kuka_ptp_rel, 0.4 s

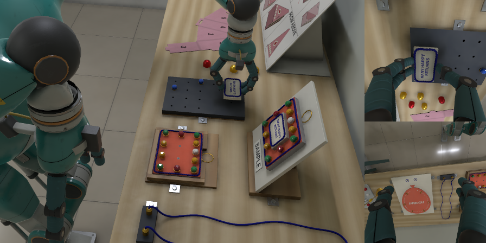R joints -44 107 100 107 114 -111 -57, 359 -415 265, 0 0 -100, 0 100 0, 126, tips 0 -75 146, 12 74 147, -12 74 147. L joints 105 55 -69 89 -90 91 -119, 565 148 58, 1 0 -100, -100 -7 -1, 42, tips 0 29 145, 12 -30 146, -12 -30 146. Torso joints 384. Base. Camera 544 -755 744, -9 73 -68, 99 15 3

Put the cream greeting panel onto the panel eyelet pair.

R: PTP_REL {A1 -0.02, A2 -0.05, A3 -0.02, A4 -0.02, A5 -0.02, A6 0.02, A7 -0.08}
L: PTP_REL {A1 0.49, A2 -0.86, A3 0.09, A4 0.79, A5 0.08, A6 0.40, A7 1.73}
L: GRIP(27.4)
